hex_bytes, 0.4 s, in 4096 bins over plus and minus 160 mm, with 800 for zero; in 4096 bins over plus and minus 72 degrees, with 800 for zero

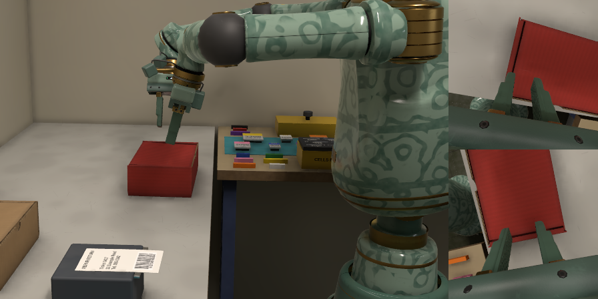R -129 337 1574, -1 93 -37, -100 0 3, 34. L -107 328 1387, -25 97 2, 0 -2 100, 24. Base. Camera 1260, 1 25 97, 100 -2 0

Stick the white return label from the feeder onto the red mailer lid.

800800800800800800B0887E38680A7E581F79FB30800800800
